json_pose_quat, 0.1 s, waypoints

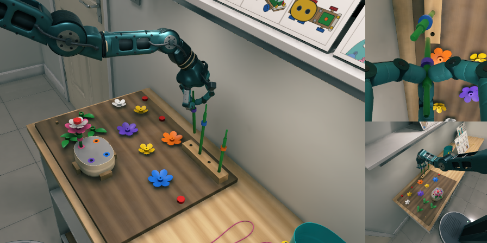R 703 -161 1017, 12 -4 -99, -86 50 -13, 5, tips 0 -10 135, 10 6 136, -10 6 136. Base. Camera 119 -850 1634, 49 62 -61, 82 -58 7
{"arm": {"position": [0.703, -0.161, 1.017], "rotation": [0.045, -0.500, 0.864, -0.047], "gripper": 0.005, "thumb": [0.000, -0.010, 0.135], "index": [0.010, 0.006, 0.136], "middle": [-0.010, 0.006, 0.136]}, "base": [0.000, 0.000, 0.000]}

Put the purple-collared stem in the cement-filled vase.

{"arm": {"position": [0.668, -0.152, 1.016], "rotation": [0.044, -0.503, 0.862, -0.048], "gripper": 0.000, "thumb": [0.000, -0.004, 0.132], "index": [-0.002, -0.001, 0.126], "middle": [0.002, -0.001, 0.127]}}
